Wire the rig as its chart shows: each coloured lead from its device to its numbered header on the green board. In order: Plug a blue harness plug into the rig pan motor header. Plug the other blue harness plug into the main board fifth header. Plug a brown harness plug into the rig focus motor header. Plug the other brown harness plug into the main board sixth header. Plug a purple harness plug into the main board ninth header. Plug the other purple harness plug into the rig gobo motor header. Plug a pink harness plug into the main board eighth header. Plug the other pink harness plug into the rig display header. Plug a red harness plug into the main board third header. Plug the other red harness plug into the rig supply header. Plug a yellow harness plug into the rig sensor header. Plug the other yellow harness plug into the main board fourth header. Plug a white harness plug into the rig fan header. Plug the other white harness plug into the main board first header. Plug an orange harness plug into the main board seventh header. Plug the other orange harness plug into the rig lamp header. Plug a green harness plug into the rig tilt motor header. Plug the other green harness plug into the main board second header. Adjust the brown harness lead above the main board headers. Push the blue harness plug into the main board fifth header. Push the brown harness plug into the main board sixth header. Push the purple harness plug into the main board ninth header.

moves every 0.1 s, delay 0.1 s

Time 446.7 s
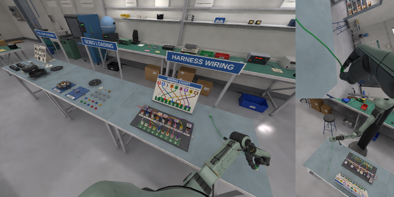C541 R668678296521583449596491526003t518539649i521570650m508554576r486551568e557650266 E546542

hold
hold
hold
hold
hold
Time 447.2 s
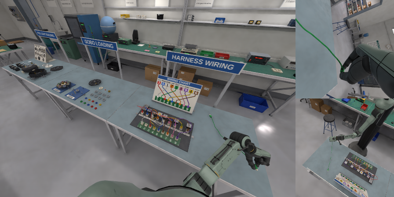C541 R668678296521583449596491526003t518539649i521570650m508554576r486551568e558650267 E546542

hold
hold
hold
hold
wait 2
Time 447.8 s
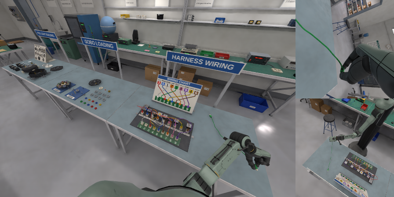C541 R668678296521583449596491526003t518539649i521570650m508554576r486551568e557650267 E546542

Rt502507499
hold
R496499503502501499500
R487498509505502498500
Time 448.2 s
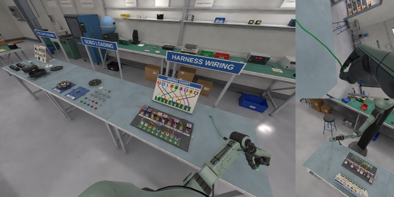C541 R667678296522583449596491526004t518539649i521570650m508554576r486551568e557650267 E546542

R476497517509503496500
R464495525514505494500
R457494530517507494500t502509497i502492497
R454495533518507495500t502511497i502490497r500500499
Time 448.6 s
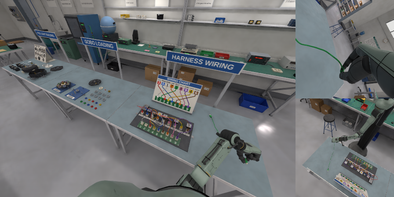C541 R655676305525589463596480517004t518539649i521570650m508554576r486551568e550654266 E546542

R453496534518506496500t502512496i502489496
R453497534518506498500t502513496i502487496m500500499
R453497534518506499500t502515496i502485495
R453498534517506500500t502515495r500501500
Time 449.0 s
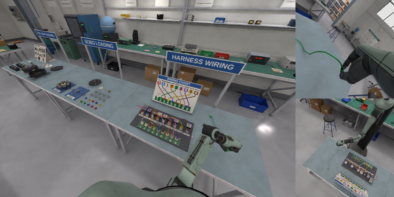C541 R635675322529595486596471501003t518540648i522570650m508554576r487551567e538659264 E546542

R453500534517505501500
R453500535516505501500
R453501535516505502500
R453500535515505503500
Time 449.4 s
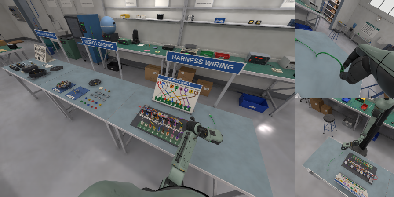C541 R614674338529595508595472486002t518540648i522569650m508554576r486552567e529661264 E546542

R453501535515505504500
R453501536514505504500
R453501536513505504500
R453501536513506504500
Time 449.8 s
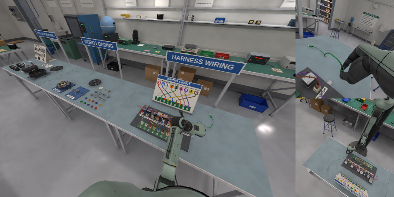C541 R593675354526593527594481473002t518540648i522570650m508554576r486552567e523661266 E546542

R453502536512506505500
R453503536511506505500
R453503536509506504500
R453505536508507504500t504515496
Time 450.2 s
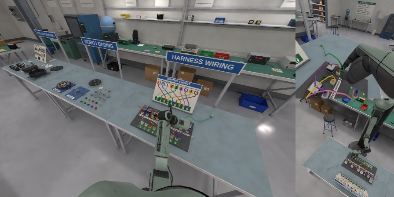C541 R572676370525588541592492461002t518541648i522570650m508554576r486552567e518659274 E546542

R453506536507508504500
R453508536504508503500
R457512534502507502500
R464519528501506501500
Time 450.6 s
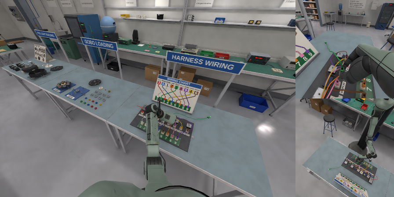C541 R552679387527585545586499450002t518540648i522570650m508554576r486552567e511652287 E546542

R474524520500505501500
R487524510
R497520502t502516495i502484494
R500511499
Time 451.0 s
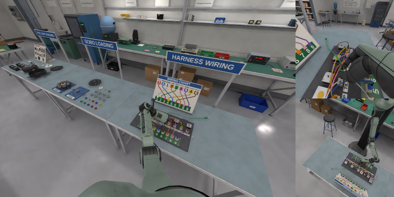C541 R543689394530585543583499444002t518540648i522570650m508554576r486552567e506645298 E546542

Rt502515496i502485495
Rt503510498i502489497
Rt502507498i501492498
R501500500t502508498m500500501
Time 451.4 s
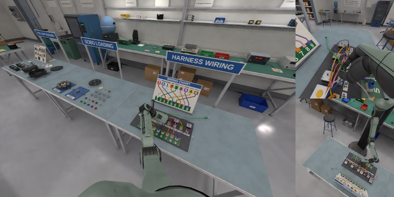C541 R543690394529585544583500445003t518540649i522570651m508554576r486552567e506645297 E546542

Rr500499500
R501499499r500499501
hold
hold
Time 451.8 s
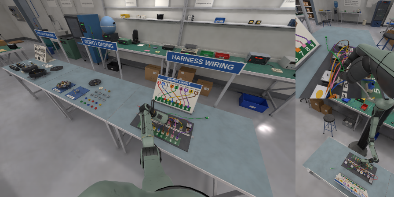C541 R543690394529585544583500445003t518540649i521570651m508554576r487551568e506645297 E546542

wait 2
R492506502502500497500
R486513504504500494500
R489514503
R496512501501500499500
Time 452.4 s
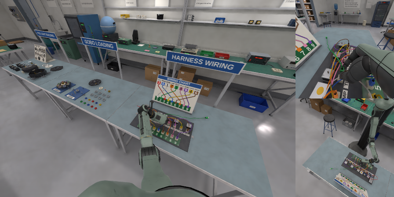C541 R540693395533583546583498445003t518540649i521570651m508554576r487551568e504645297 E546542

R500509500
R501505500
R503501503
R505500506
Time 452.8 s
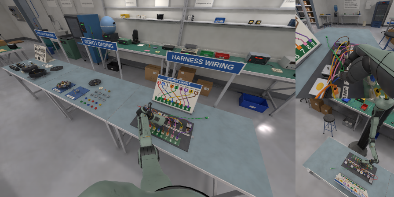C541 R539697395534582547583497445003t518540649i521570651m508554576r487551568e503644298 E546542

R507501507
R508501507
R508501507
R507501507t502510498i502490497
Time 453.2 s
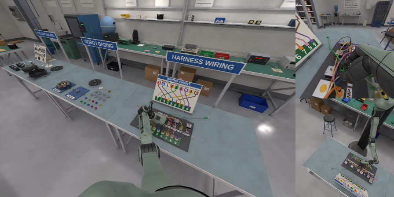C541 R542697398534582547583497445003t519540649i521570651m508554576r487551568e504642301 E546542

R506499508t501509498i501491497
R506500507
R504503504
R502504502t504510498i502490497
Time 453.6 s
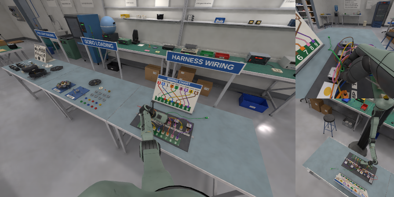C541 R545697401533582546583497445003t516540649i521570651m508554576r487551568e506639304 E546542

R501498502t504512497i502488496r500501499
R501491502t504513497i502486496
R499486499t505515496i503485495m500500499
R496485495t506516495i503483494
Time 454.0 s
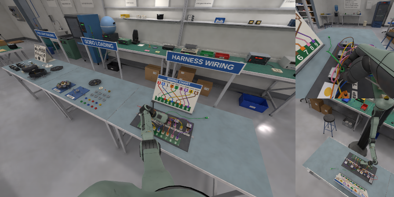C541 R545696401533582546583497445002t515541649i521570651m508554576r486552568e506639304 E546542

R495489489t504515496i502485495
R496493486t504517495i502483494
R497494485
R498495486
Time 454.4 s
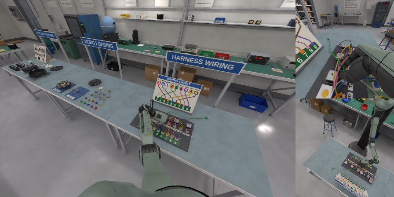C541 R543691397533582547583498445002t517540649i521569651m509554576r486552567e505644299 E546542

R499497491
Rt503515496i502485495
Rt503510497i502489497
Rt503509498i502491498
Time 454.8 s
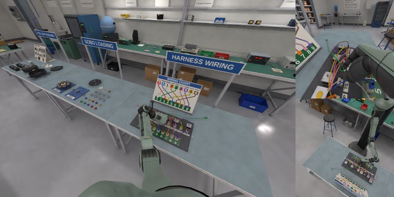C541 R543690394533582547583498445002t517540649i521569651m509554576r486552567e505647295 E546542

Rm500500501
Ri501490497
Rr500499501
R499500500
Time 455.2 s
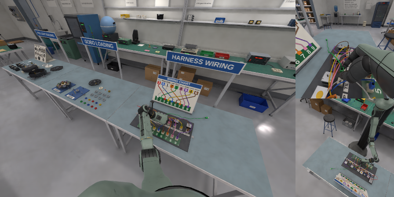C541 R543690393533582547583497445003t518540649i522570651m509554576r486552567e505647295 E546542

hold
hold
hold
hold
R494507504503500501500
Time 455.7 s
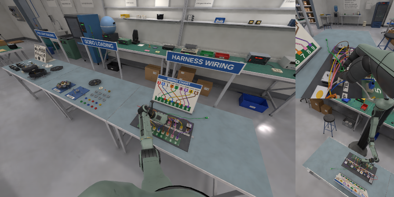C541 R542690394533582547583497445003t518540649i521569651m509554576r487551568e505646295 E546542

R489513508505500502500
R491514506
R497512502t502512497i502488496
R500508500t502510497i502490497r500501499
